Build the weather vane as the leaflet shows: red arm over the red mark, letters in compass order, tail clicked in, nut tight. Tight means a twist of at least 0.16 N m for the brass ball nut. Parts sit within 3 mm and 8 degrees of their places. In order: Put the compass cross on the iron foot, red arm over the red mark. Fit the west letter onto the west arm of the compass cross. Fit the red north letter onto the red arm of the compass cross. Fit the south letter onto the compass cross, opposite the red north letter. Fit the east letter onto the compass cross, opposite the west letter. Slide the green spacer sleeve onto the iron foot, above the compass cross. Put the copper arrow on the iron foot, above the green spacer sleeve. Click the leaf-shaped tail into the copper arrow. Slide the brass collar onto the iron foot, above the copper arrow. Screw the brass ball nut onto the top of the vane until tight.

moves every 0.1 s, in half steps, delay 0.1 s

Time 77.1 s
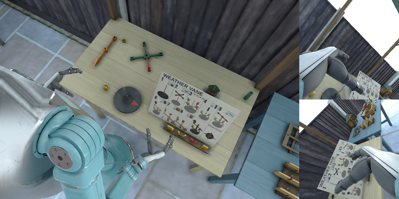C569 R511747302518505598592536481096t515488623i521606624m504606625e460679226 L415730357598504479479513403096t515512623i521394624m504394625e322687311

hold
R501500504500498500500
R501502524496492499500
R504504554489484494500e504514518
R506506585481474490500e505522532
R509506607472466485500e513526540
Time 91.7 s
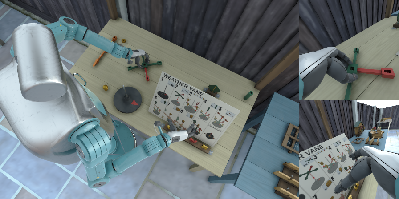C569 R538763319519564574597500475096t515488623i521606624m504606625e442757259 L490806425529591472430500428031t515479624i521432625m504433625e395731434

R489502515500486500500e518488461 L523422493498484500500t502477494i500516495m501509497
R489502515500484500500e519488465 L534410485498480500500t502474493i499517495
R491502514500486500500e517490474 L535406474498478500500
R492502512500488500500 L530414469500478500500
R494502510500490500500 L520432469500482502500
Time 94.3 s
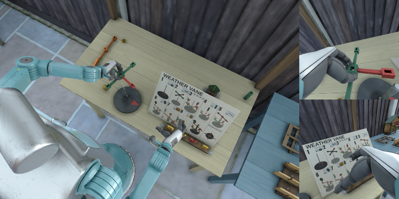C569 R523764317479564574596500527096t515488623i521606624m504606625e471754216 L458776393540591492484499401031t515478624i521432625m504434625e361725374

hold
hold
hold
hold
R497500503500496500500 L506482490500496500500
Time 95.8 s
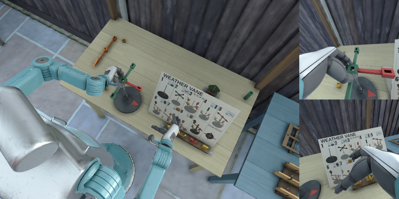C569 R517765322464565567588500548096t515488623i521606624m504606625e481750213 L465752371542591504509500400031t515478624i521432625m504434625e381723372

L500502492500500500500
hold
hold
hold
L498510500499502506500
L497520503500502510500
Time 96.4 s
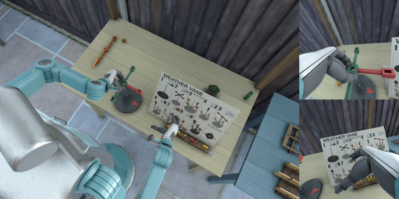C569 R516765322462565566587500550096t515488623i521606624m504606625e482750213 L465753369541591504510500401031t515478624i521432625m504434625e383724371

L497522503502502508500
L498518500
L500514500
L500512500
L500508500
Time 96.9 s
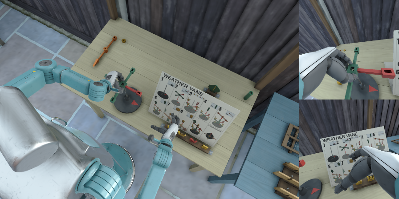C569 R516765322462565566587500550096t515488623i521606624m504606625e482750213 L464758369536593504509501400031t515478624i521432625m504434625e383726370

hold
hold
hold
L500522500
L500546500
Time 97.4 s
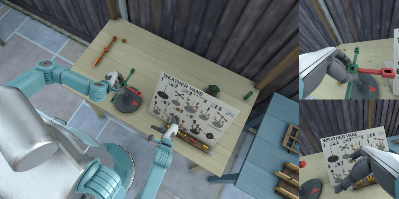C569 R516765322462565566587500550096t515488623i521606624m504606625e482750213 L464759369537593504509501400031t515478624i521432625m504434625e383726370

L500564500e492520490
L500570500500500500500e492520490
L498574500e493522485
L500572500e492524483
L500572498e496524480
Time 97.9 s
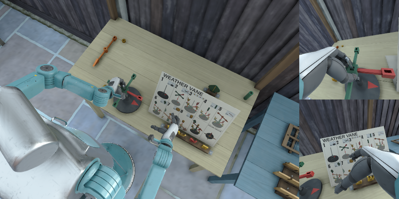C569 R516765322462565566587500550096t515488623i521606624m504606625e482750213 L464777369536593504509501400031t515478624i521432625m504434625e381731367

L500572498e498524480
L500562498e498520482
L500550500e501516485
L500536500
L498526500
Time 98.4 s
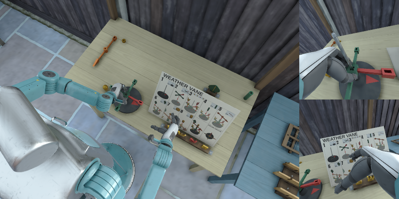C569 R516765322462565566587500550096t515488623i521606624m504606625e482750213 L464793369536593504509501400031t515478624i521432625m504434625e380737362

hold
hold
L500500500
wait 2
Lt501487497i500509497m500505498
Lt500501500i500501500m500501500
Li500499500m500499500
Lt500501500i500498500m500498500
Lt500501500i500498500m500497500
Lt500502500i500497500m500497500
Lt500508500i500491500m500490500
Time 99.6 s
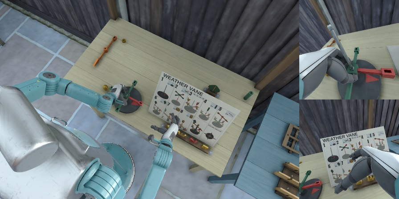C569 R516765322462565566587500550096t515488623i521606624m504606625e482750213 L464796369536593504509501400036t515481624i521429625m504431625e380738361

Lt500512500i500488500m500487500
Lt500508500i500491500
Lt500502500
Li500499500
Lt500498500
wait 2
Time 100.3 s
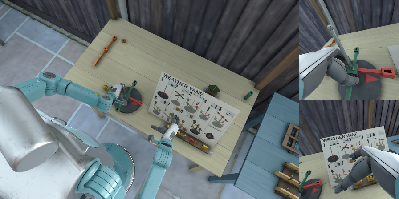C569 R516765322462565566587500550096t515488623i521606624m504606625e482750213 L464796369536593504509501400056t515489624i521418626m504417625e380738361

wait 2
L494492499
L481476498
L473462498
L471458498
L477468499
hold
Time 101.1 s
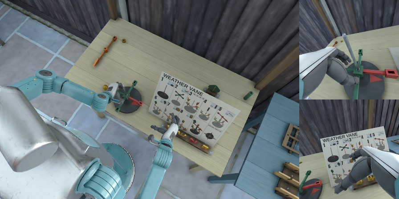C569 R516765322462565566587500550096t515488623i521606624m504606625e482750213 L459789368536593504509501400056t515489624i521418626m504417625e375737364

L498496498
Le503494505
hold
hold
hold
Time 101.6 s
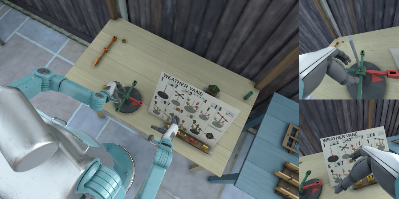C569 R516765322462565566587500550096t515488623i521606624m504606625e482750213 L458787368536593504509501400056t515489624i521418626m504417625e374736365

R500506500
R500514500e500512500 L500498500e501510504
R500524500e500524500 Le502518508
R500530500e500532500 Le504524511
R500534500e500534500 Le505526513
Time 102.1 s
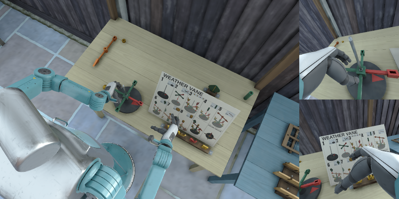C569 R516769322462565566587500550096t515488623i521606624m504606625e482752213 L458787368536593504509501400056t515489624i521418626m504417625e374738366

R500536500e500536500 L500500500e505528513
R500534500e500534500 Le506526511
R498530500e498530500 Le506524509
R498522500e498522500 L500502500e506518507
R500512500e500514500 Le503510503
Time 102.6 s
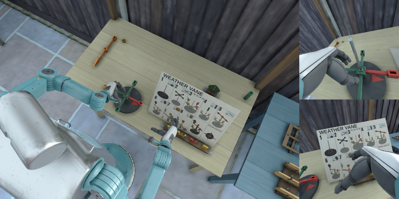C569 R516778322462565566587500550096t515488623i521606624m504606625e482761213 L458787368536593504509501400056t515489624i521418626m504417625e376744369

Re500504500
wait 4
Ri501500500
Rm501500500
Ri502500500m502500500
hold
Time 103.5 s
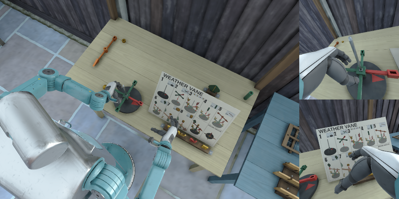C569 R516779322462565566587500550096t515488623i523605624m505606625e482763213 L458787368536593504509501400056t515489624i521418626m504417625e376746370

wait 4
R514504497497494497500t500504501i501493501m500496500
R529510494492486491500t500509501i501487501m500490500
R543516489487480486500t500511501i500486501m500488500
R550518487484476483500t500513500i500489500m500488500
R556518486482474481500t500512500i500489500m500488500
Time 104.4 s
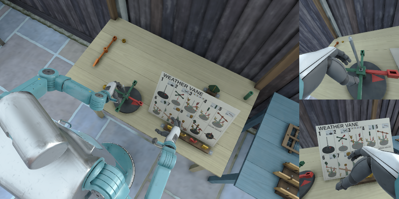C569 R521781320461570559582498557084t515496624i524593626m506597625e491759212 L458787368536593504509501400056t515489624i521418626m504417625e376746370

R558518485482472481500t500512500i500489500m500488500
R558520485482472481500t500513500i500489500m501488500
R558520485482474481500t500511500i500495500m501489500
R554524486480474482500t500503500i500496500m500495500
R548528488482474481500t500502500m500496500
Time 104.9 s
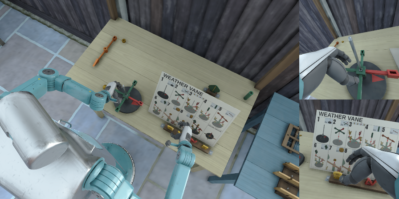C569 R536786316462585537565496576049t515515624i524577626m507579625e511745213 L458787368536593504509501400056t515489624i521418626m504417625e376746370

R533532493484478485500i500498500
R518530496487482488500t500509499i500495499m500495499
R508518498t500501500i500499500m500499500
Rt499500500i500501500m500501500
Rt500498500
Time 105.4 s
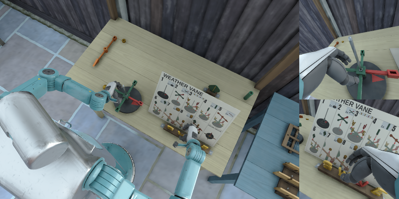C569 R544794313467592519550500586038t515521624i524573625m507573625e518741218 L458787368536593504509501400056t515489624i521418626m504417625e376746370

Rt500499500i500501500
hold
R498510500t500505500i500495500m500495500
R498524500500502498500
R498530500i500495500m500495500
R500528500t500504500i500495500m500495500
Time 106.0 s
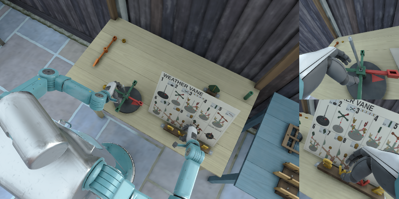C569 R544797313468593520551500586034t515523624i524571625m507571625e518742218 L458787368536593504509501400056t515489624i521418626m504417625e376746370

R500524500i500495500m500495500
R500524500t500504500i500495500m500495500
R500520500t500504500i500495500m500495500
Rt500504500i500495500m500495500
Rt500504500i500494500m500495500
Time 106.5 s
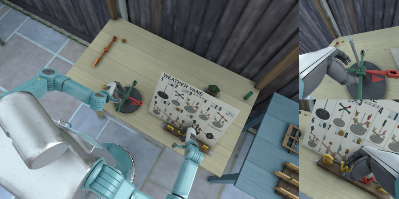C569 R544803314468593520551499586021t515528624i524564626m507564625e516745220 L458787368536593504509501400056t515489624i521418626m504417625e376746370

Rt500504500i500494500m500495500
Rt500504500i500494500m500495500
R500500498498500500500t500504500i500494500m500495500
Rt500504500i500494500m500495500
Rt500505500i500494500m500495500
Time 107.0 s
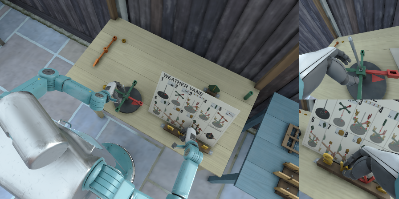C569 R544803313468593519551500586007t516533624i524555626m507556625e516745220 L458787368536593504509501400056t515489624i521418626m504417625e376746370

Rt500505500m500495500
Rt500503499i499497499m500499499
Rt500508497i498496498m499497498
Rt501513495i498494497m499495496
Rt501513495
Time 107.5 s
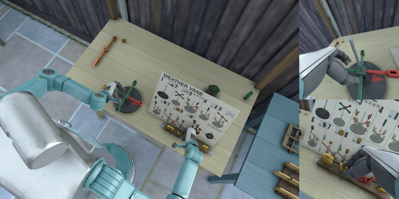C569 R544803313468593519551500586003t515535624i524552626m506554625e516745220 L458787368536593504509501400056t515489624i521418626m504417625e376746370

R500498500t502513496i498492497m500493497 L500498500
R500484500 L495496505
R500470500 L488494513499500496500
R497458503500506498500m499494497 L482492520501502494500
R491448506500512498500 L475494526500502492500
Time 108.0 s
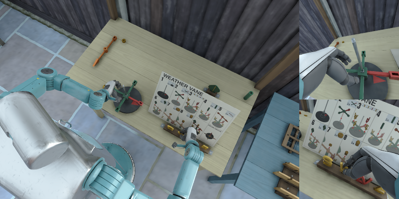C569 R544799313468593519552500586002t515536624i524551626m507553625e517744219 L456786370538592504509501400056t515489624i521418626m504417625e374745370

R479432517497520497500e498498492 L472494531500502490500
R466420530497530497500 L469492535500502490500
R454416543497536497500 L465492538502502489500
R447418550497538497500 L463494539501502487500e437480511
R442426555495538497500 L463494539499502488500
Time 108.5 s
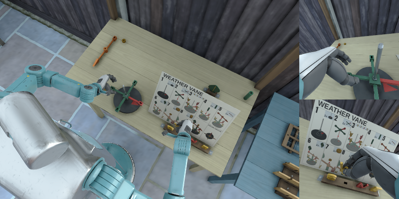C569 R536780320477594523571500571002t515536624i524551626m507553625e516745219 L449784379546589504507501400056t515489624i521418626m504417625e361743374

R441430560496538499500 L464494541500502490500
R440436562498538498500 L465496538500502490500
R436440565498538498500 L465494538501502487500
R435446567496536501500 L463494539501504487500
R433450568496534501500e479504652 L465494538499502488500
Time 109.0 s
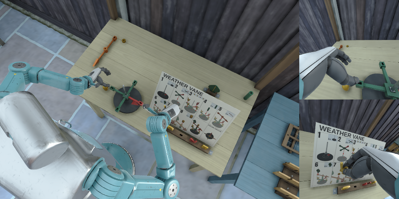C569 R520762337487595527590500543002t515536624i524551626m507553625e516754247 L440782389555583503505501400056t515489624i521418626m504417625e344738374

R441462560498528500500e520458612 L472496531500502490500
R455474547500520500500e571400573 L478498523501502494500
R471482535500518502500e581374554 L483498518501502496500
R472486533499520504500e556376560 L483496518501500494500
R457484548499524504500e523374587 L475496526500500492500
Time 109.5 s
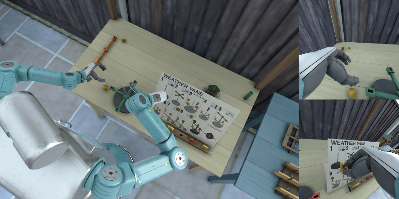C569 R508754350494595529598500521002t515536624i524551626m507553625e525739275 L433781395561579502503501400056t515489624i521418626m504417625e333734373

R441482566501530504500e491376610 L468496533500502490500
R435486577502536502500e458396619 L465496538499502488500
R433496580503538503500e432428613 L463494539499502488500
R433512580503536503500e417452600 L463494539500502490500
R433526580505536503500e408472585 L465494538500502490500
